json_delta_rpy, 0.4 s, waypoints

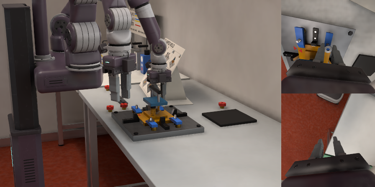R 108 -475 251, 0 -1 -100, 87 49 0, 34. L 422 25 84, 0 0 -100, 100 -2 0, 25. Base. Camera -238 -1699 592, 31 92 -26, 95 -32 -1

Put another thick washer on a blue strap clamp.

{"right": {"position": {"x": -0.1, "y": 0.1, "z": 0.0}, "rotation": {"roll": -0.1, "pitch": -0.1, "yaw": 0.0}, "grip": 0.37}, "left": {"position": {"x": -2.4, "y": 1.8, "z": -9.9}, "rotation": {"roll": 0.1, "pitch": -0.4, "yaw": -0.9}, "grip": 0.16}, "base": {"forward": 0.4, "left": 0.5, "turn_left": 0.0}}
